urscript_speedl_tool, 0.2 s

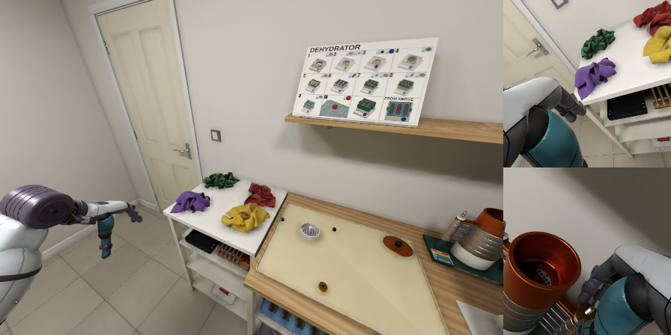R 989 463 392, 1 100 3, 26 -3 97, 19, tips 22 40 153, 34 81 154, 8 77 154. L -443 472 405, 0 100 0, -7 0 -100, 119, tips 21 14 152, 30 -130 154, 6 -130 154. Base. Camera 684, 0 47 88, 100 0 0

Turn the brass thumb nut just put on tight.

speedl(in_tool([0.000, 0.000, 0.000, 0.00, -0.01, 0.34]), a=5) # right
rq_move(247) # right
set_thumb([-0.005, -0.021, 0.009]) # right
set_index([0.002, 0.014, 0.004]) # right
set_middle([0.004, 0.011, 0.008]) # right
speedl(in_tool([0.000, 0.000, 0.000, 0.00, 0.00, 0.00]), a=5) # left
rq_move(0) # left
set_thumb([0.000, 0.000, 0.000]) # left
set_index([0.000, 0.000, 0.000]) # left
set_middle([0.000, 0.000, 0.000]) # left
set_base([0.000, 0.000, 0.00])
